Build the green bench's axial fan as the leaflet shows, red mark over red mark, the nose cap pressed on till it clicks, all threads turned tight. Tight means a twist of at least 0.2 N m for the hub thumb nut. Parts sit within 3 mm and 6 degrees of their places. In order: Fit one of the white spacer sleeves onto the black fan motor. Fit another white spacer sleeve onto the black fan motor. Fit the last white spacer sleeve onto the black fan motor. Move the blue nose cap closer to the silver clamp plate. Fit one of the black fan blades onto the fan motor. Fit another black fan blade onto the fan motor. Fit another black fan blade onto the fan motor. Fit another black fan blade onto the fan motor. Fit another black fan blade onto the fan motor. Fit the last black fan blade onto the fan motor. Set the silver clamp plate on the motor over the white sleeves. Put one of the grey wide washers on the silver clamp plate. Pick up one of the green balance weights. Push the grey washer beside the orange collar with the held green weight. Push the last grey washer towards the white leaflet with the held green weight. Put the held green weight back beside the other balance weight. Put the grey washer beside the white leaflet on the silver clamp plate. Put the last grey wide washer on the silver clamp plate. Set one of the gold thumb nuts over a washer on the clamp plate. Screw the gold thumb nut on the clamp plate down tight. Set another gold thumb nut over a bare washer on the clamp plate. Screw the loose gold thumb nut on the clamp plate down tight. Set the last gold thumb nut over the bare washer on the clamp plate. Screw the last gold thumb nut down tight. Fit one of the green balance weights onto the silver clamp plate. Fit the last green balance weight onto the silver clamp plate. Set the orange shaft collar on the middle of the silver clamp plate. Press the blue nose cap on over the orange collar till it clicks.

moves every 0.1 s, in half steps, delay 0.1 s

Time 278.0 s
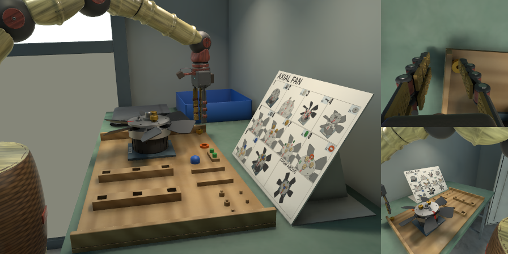C516 R508580558500600500528500404046e426475500

hold
hold
R504504498
R508514499500502500500
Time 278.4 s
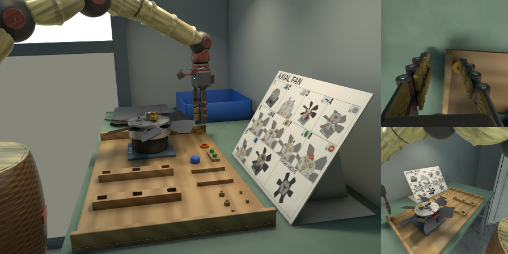C516 R508581558500600500528500404046e426475500

R506526500
R502530500
R498528498
R496520498
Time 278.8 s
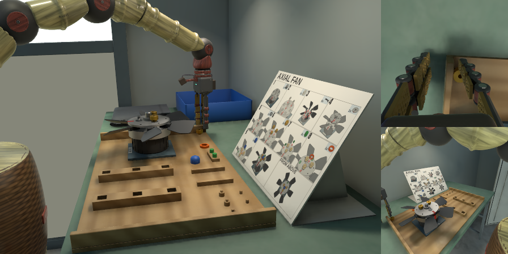C516 R509588558500600500527500404046e428479501

R490508495
R483500493500498500500
R479494493502488500500
R474496494500478500500
